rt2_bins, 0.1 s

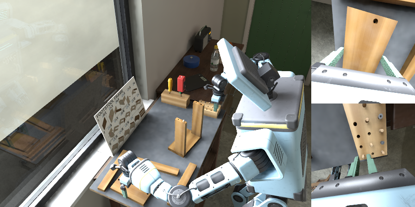R 343 -331 922, 0 0 -100, 0 -100 0, 22. L 557 387 875, 0 -2 -100, -5 -100 2, 110. Base. Camera 37 1062 2078, 37 -69 -62, -89 -45 -4

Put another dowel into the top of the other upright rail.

0 128 128 125 128 128 128 204 128 128 126 129 128 128 0 128 128 128
